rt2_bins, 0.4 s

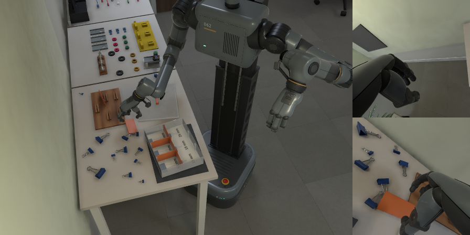R 408 -352 56, 0 -1 -100, 67 -74 0, 38, tips 17 9 116, 27 84 117, 6 44 75, -13 40 67. L 433 370 472, -5 -1 -100, -100 6 5, 24, tips 16 -27 123, 25 -67 125, 6 -67 124, -13 -40 67. Base. Camera 1275 521 1383, -56 -37 -74, -53 85 -3

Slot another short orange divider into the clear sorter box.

0 128 128 103 128 128 130 154 128 128 128 128 128 128 128 128 128 128 128 128 128 128 128 128 128 128 190 128 128 128 128 128 128 128 128 128 128 128 128 128 128 128
